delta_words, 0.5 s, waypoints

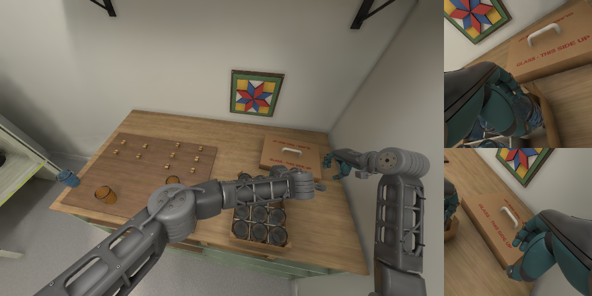R 413 539 341, 0 100 0, -17 0 99, 34, tips 15 22 124, 23 71 125, 6 71 125, -10 41 67. L 230 631 338, -1 100 1, 8 1 -100, 47, tips 15 -14 125, 24 -76 126, 6 -77 125, -11 -44 55. Base. Camera 1574, 0 76 64, 100 0 0

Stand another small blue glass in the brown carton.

R right 0 open 1t500500500i500500500m500500500r500500500 L left 2 up 9 open 24t500511500i500487500m500486500r500501505 B500500500
